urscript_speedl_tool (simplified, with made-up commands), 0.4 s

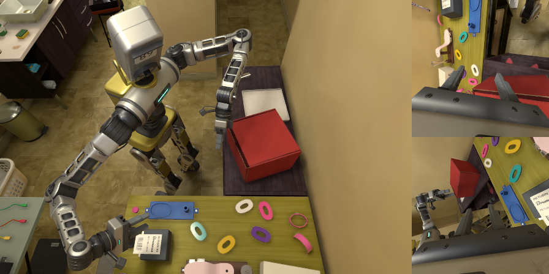R -256 802 159, 63 56 53, -18 78 -60, 36. L 15 838 491, -12 84 -53, 18 54 82, 69. Base. Camera 1113, -5 85 53, 100 5 0

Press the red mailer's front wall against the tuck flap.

right: speedl(in_tool([-0.023, 0.027, -0.006, 0.04, 0.10, 0.08]), a=5)
right: rq_move(173)
left: speedl(in_tool([-0.011, 0.033, 0.006, -0.03, -0.12, -0.17]), a=5)
left: rq_move(187)
set_base([0.000, 0.000, 0.000])
